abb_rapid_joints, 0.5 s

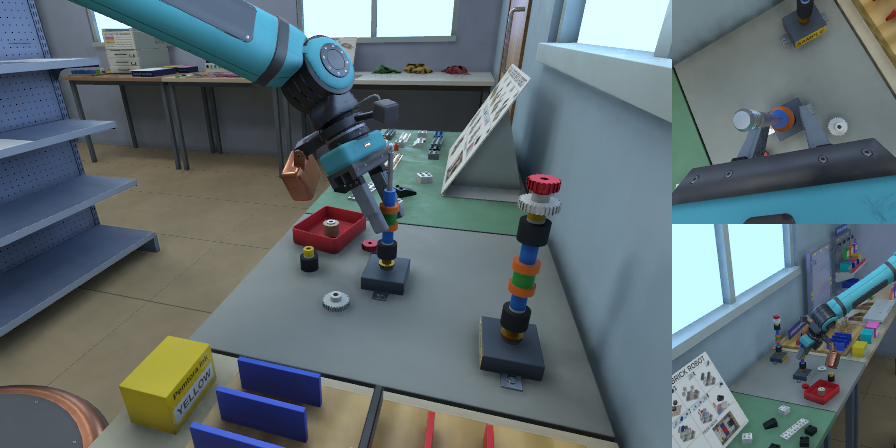R joints -43 8 108 -35 52 -102, 645 408 107, 50 -14 -85, -28 -96 0, 43. Camera 725 -127 351, -26 87 -43, 96 28 -2
MoveAbsJ [-43.0,8.3,107.8,-34.5,51.9,-102.0], vmax, fine, tool0;
g_MoveTo 43.4;

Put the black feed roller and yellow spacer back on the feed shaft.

MoveAbsJ [-47.6,5.1,112.8,-35.8,52.8,-96.5], vmax, fine, tool0;
